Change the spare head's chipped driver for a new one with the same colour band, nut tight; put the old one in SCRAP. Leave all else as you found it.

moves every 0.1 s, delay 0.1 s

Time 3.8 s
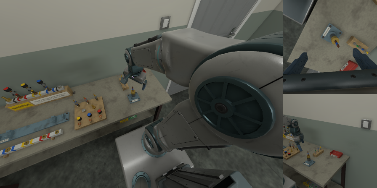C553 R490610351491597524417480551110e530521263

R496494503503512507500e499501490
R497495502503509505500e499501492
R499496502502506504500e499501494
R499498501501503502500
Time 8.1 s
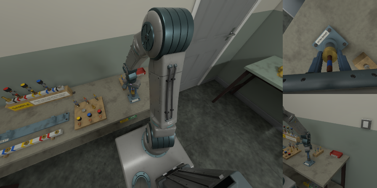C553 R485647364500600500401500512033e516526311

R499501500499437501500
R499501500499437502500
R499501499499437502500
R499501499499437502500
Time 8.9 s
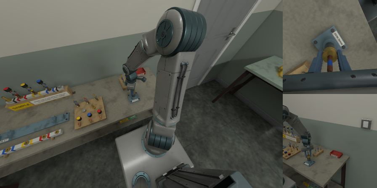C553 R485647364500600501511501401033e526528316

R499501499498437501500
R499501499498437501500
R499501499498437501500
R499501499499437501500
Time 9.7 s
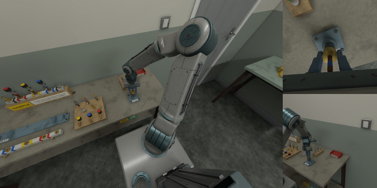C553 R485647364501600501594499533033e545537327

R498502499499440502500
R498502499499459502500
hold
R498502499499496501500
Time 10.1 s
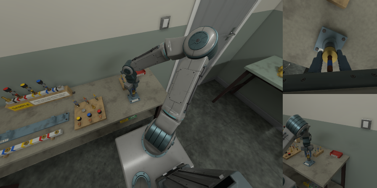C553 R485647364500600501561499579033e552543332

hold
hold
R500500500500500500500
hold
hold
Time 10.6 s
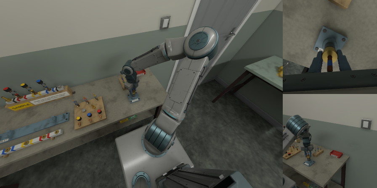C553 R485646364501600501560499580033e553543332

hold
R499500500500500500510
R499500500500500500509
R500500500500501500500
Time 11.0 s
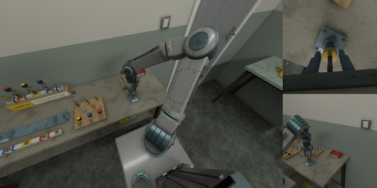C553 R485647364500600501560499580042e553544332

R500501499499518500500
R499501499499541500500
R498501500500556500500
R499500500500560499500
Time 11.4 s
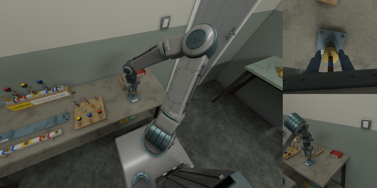C553 R485647364500600500591500542042e547539328

R501500500500561499500
R500499501501561499500
R500499500501561499500
R500500500500560499500
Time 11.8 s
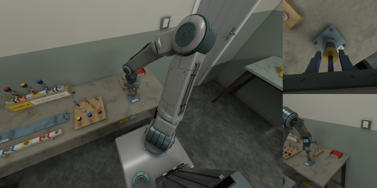C553 R485647364500600500590500457042e536532321

R501500500500560499500
R501500501500561499500
R500499500500561499500
R500500500500560499500
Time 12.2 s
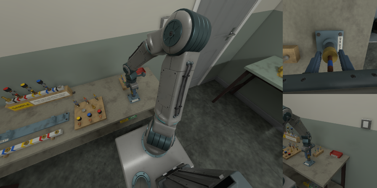C553 R485647364500600500535500406042e529529318

R500500500500560499500e487496494
R500500500500561499500
R501500500500561499500
R500500500500560499500
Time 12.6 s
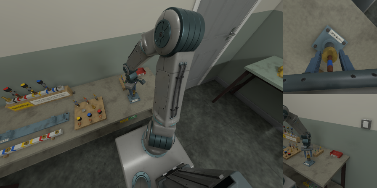C553 R485647364500600500441500419042e522527314

R500500500500560499500
R501500501500561499500
R501500500500561499500
R500500500500561499500
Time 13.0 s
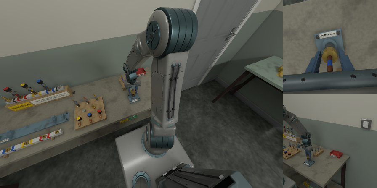C553 R485647364500600500400500493042e517526312

R500499500500560499500e494499496
R500499500500560499500
R501500500501561499500
R500500500501561499500
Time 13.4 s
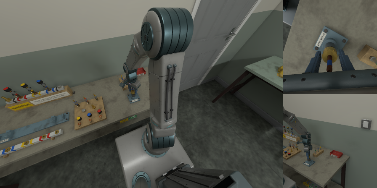C553 R485647364500600500431500572042e513526310

R500500500500560499500
R500500500500561499500
R500500500500561499500
R500500500501560499500
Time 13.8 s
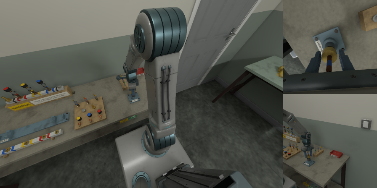C553 R485647364500600500512500599042e510525308

R500500501501560499500e496500498
R500500500500560499500
R501500500500544500500
R500500500500520500500
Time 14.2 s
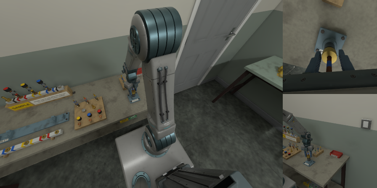C553 R485647364500600500579500562042e508525307

hold
hold
R500500500501499500460
R500500500501500500460
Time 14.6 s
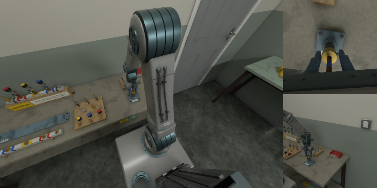C553 R485647364500600500581500559040e508525307

R501500500500500500490
R501500500500500500490
R501500500500499500490
R501500500500482500500
R501500500500458500500
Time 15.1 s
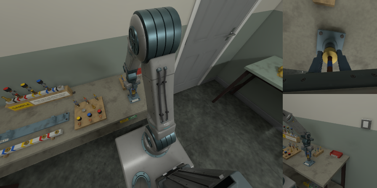C553 R485647364500600500579500561033e508525307

R501500500499443501500
R501500500499439501500
R501500500499438501500
R501500501499438501500
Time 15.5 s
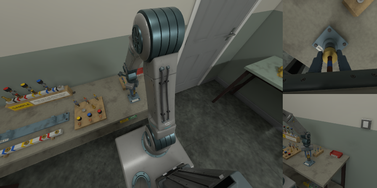C553 R485647364500600500512500599032e511525308

R501500501499438501500
R501500501499438501500
R501500501499438501500
R501500501499438501500
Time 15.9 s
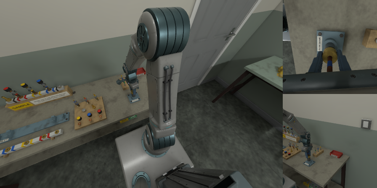C553 R485647364500600501431499572032e514525309

R501500501499438501500e512502507
R501500501499438501500
R500500501499438501500
R500500501500438501500
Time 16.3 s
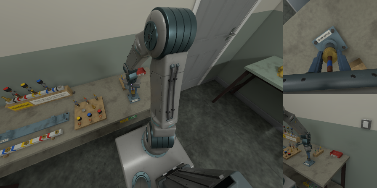C553 R485647364500600500400500491032e518526312

R500500501500438501500
R500500501500438501500
R500500501499438502500e515503508
R499500501499438502500
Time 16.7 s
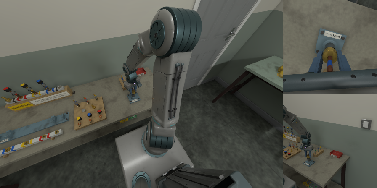C553 R485647364501600501444501417032e522527314

R499500501499438502500
R499500500499439502500
R499500500498439502500e521507512
R499500500498438501500
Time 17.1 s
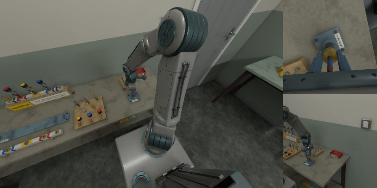C553 R485647364501600501529501404032e528528316

R499500500498438501500
R499500500498438501500
R499500499498439501500
R499501499499439501500e528516518
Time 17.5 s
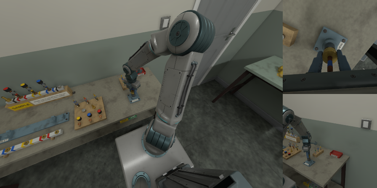C553 R485647364500600501593500462032e537532321

R499501499499438501500
R499501499499438501500
R499501499499438501500
R499501499498439501500
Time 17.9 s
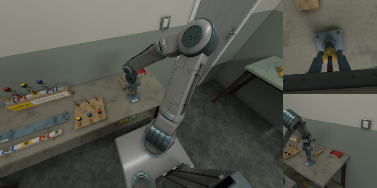C553 R485646364500600501588499548032e549539329

R499501499498456501500
R499501499499480501500
hold
hold
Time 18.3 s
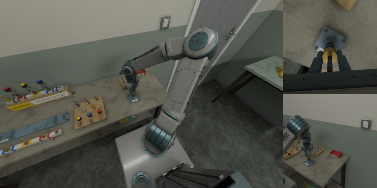C553 R485646364501600501553499584032e553544332

R499501499499500501510
hold
hold
hold
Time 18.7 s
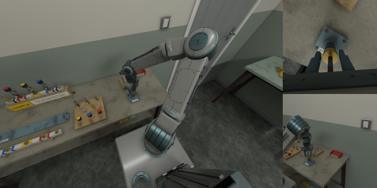C553 R485647364500600500553500585042e554544333

R500500500500508500500
R500500500500530500500
R500499500500550499500
R501499500500560499500
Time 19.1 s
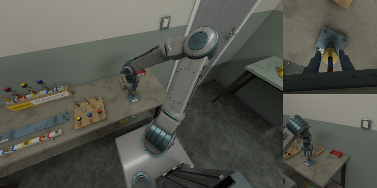C553 R485647364500600500574500567042e549540329

R500500500500562499500
R501500500500562499500
R500499501500561499500
R500499500501561499500
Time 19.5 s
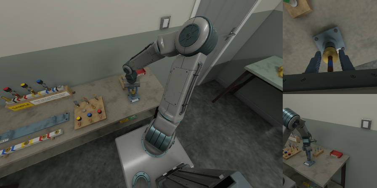C553 R485647364500600500599500484042e538532322

R500500500501561499500
R500500500500562499500
R501500500500562499500
R500500500500561499500
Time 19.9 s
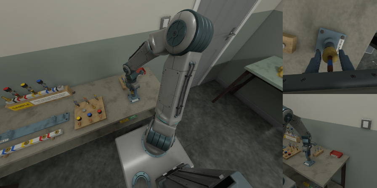C553 R485647364500600500550500413042e529528317

R500499500500561499500e487496493
R500499501500561499500
R501500501500561499500
R500500500500561499500
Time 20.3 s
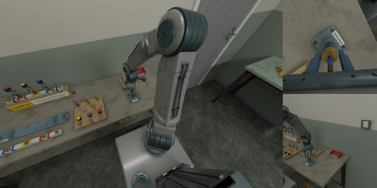C553 R485647364500600500465500406042e523527314

R500500500500562499500
R500500500500562499500
R500500500500561499500
R500500500500561499500
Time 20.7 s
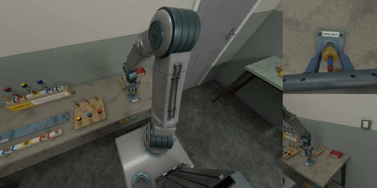C553 R485647364500600500405500469042e517526312

R501500500500561499500
R500500500500562499500
R500500500501562499500e495499497
R500500500501561499500
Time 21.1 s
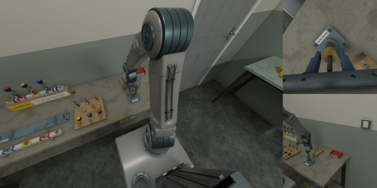C553 R485647364500600500416500554042e514525310

R501500500500561500500
R500500500500561500500
R500500500500562499500
R500500500500562499500
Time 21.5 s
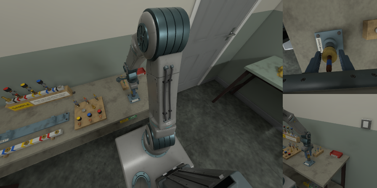C553 R485647364499600500488500599042e511525309

R500499500500561499500
R500499500501561499500
R500500500501554499500
R500500500500532499500
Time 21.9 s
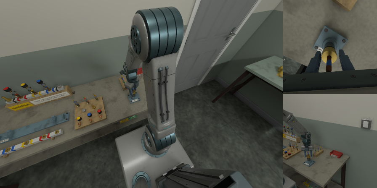C553 R485647364500600500569500572042e508525307

R500500500500511500500
hold
R500500500500500500500
hold
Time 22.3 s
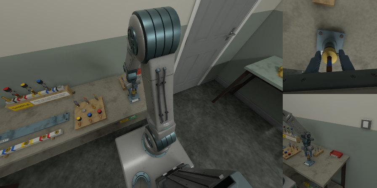C553 R485647364500600500581500559042e507525307

hold
R500500500500500500460
R500500500500500500460
R501500500500500500490
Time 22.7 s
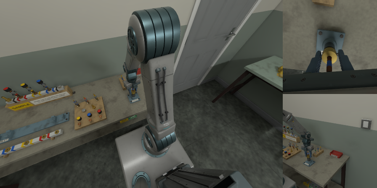C553 R485647364500600500581500558033e507525307

R501500500500500500490
R501500500500493500490
R501500500500471500500
R501500500500450501500
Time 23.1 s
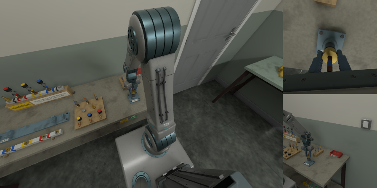C553 R485647364500600500570500571033e508525307

R501500500500440501500
R501500500500438501500e511500505
R501500501499438501500
R501500501499439501500
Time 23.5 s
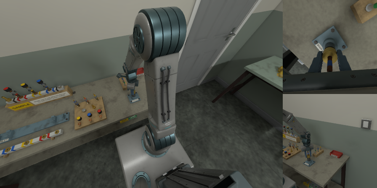C553 R485647364500600500491500600033e511525309

R501500501499439501500
R501500501499439501500
R501500501500439501500
R501500501500439501500
